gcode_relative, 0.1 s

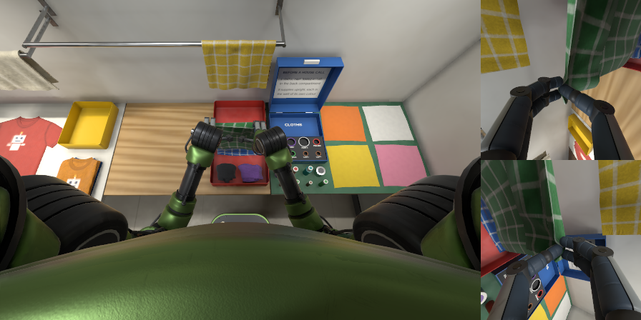R 498 -66 331, 85 7 -52, 53 -11 84, 0, tips 0 -6 142, 12 7 144, -12 7 144. L 497 123 356, 85 9 -52, -53 11 -84, 0, tips 0 6 142, 12 -5 145, -12 -5 144. Base. Head 0 69. Camera 88 2 1015, 36 0 -93, 0 -100 0

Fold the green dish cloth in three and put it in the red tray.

T1 G91 G1 X0.1 Y-0.7 Z-0.1
T2 G91 G1 X0.1 Y-0.7 Z0.1 A0.0 B0.0 C0.0 S0.3
M100 (base) 0.0 -0.3 0.0
